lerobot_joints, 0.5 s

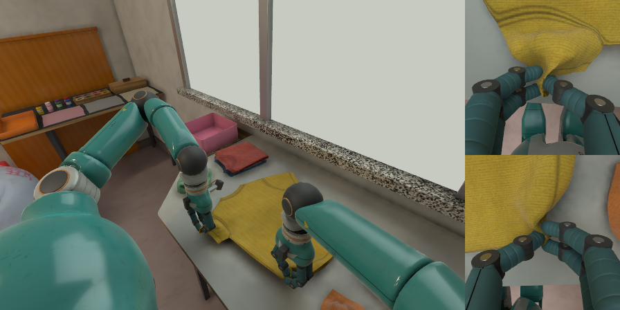R joints 136 78 -97 125 -74 77 -18, 427 -178 43, -7 1 -100, -1 -100 -1, 0, tips 0 -6 142, 12 7 145, -12 6 144. L joints 136 60 -86 133 -75 78 10, 355 75 50, -3 0 -100, 0 -100 0, 0, tips 0 8 143, 12 -8 145, -12 -7 145. Torso joints 274. Base. Camera 166 -349 598, 50 66 -56, 77 -64 -8
{"right_j1.pos": 136.4, "right_j2.pos": 78.0, "right_j3.pos": -96.6, "right_j4.pos": 124.6, "right_j5.pos": -73.6, "right_j6.pos": 77.4, "right_j7.pos": -17.9, "right_grip.pos": 0, "right_thumb_x.pos": 0.0, "right_thumb_y.pos": -5.9, "right_thumb_z.pos": 142.3, "right_index_x.pos": 11.5, "right_index_y.pos": 6.7, "right_index_z.pos": 144.7, "right_middle_x.pos": -11.5, "right_middle_y.pos": 6.1, "right_middle_z.pos": 144.2, "left_j1.pos": 135.6, "left_j2.pos": 60.3, "left_j3.pos": -86.1, "left_j4.pos": 132.9, "left_j5.pos": -75.4, "left_j6.pos": 78.3, "left_j7.pos": 10.0, "left_grip.pos": 0, "left_thumb_x.pos": 0.0, "left_thumb_y.pos": 7.9, "left_thumb_z.pos": 143.4, "left_index_x.pos": 11.5, "left_index_y.pos": -7.7, "left_index_z.pos": 145.4, "left_middle_x.pos": -11.5, "left_middle_y.pos": -7.2, "left_middle_z.pos": 144.8, "t1.pos": 274.3, "forward.pos": 0.0, "left.pos": 0.0, "turn_left.pos": 0.0}

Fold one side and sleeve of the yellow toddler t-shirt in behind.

{"right_j1.pos": 134.9, "right_j2.pos": 78.9, "right_j3.pos": -97.5, "right_j4.pos": 129.6, "right_j5.pos": -79.8, "right_j6.pos": 74.2, "right_j7.pos": -13.2, "right_grip.pos": 0, "right_thumb_x.pos": 0.0, "right_thumb_y.pos": 10.0, "right_thumb_z.pos": 133.1, "right_index_x.pos": 11.5, "right_index_y.pos": -7.0, "right_index_z.pos": 137.7, "right_middle_x.pos": -11.5, "right_middle_y.pos": -6.6, "right_middle_z.pos": 138.1, "left_j1.pos": 134.3, "left_j2.pos": 58.8, "left_j3.pos": -89.2, "left_j4.pos": 137.1, "left_j5.pos": -81.6, "left_j6.pos": 75.3, "left_j7.pos": 15.7, "left_grip.pos": 0, "left_thumb_x.pos": 0.0, "left_thumb_y.pos": -10.9, "left_thumb_z.pos": 133.2, "left_index_x.pos": 11.5, "left_index_y.pos": 8.0, "left_index_z.pos": 138.0, "left_middle_x.pos": -11.5, "left_middle_y.pos": 6.6, "left_middle_z.pos": 138.6, "t1.pos": 274.3, "forward.pos": -0.1, "left.pos": 0.2, "turn_left.pos": 0.0}
